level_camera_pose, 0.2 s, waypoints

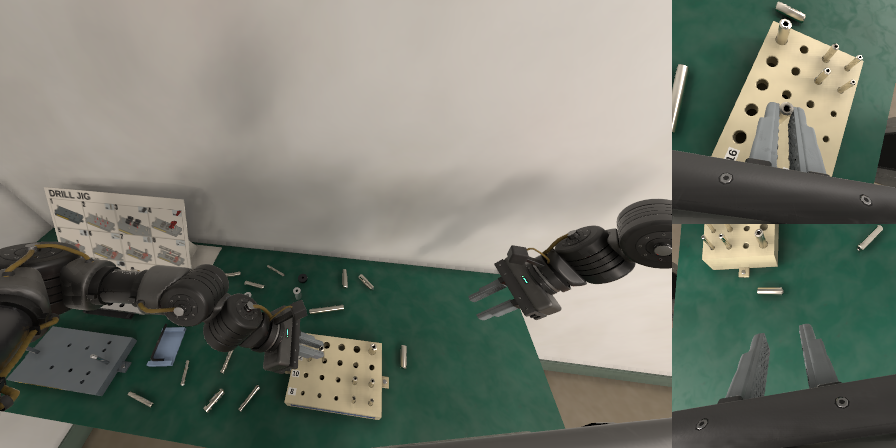R 305 516 246, -58 82 -4, -8 0 100, 30. L -42 599 186, 65 76 2, 5 -2 -100, 11. Base. Camera 725, 0 73 68, 100 0 0
R576629311442582496492500600030 L489650296565576502505498400011 B500500500

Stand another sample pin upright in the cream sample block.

L490654296565576503504500400000
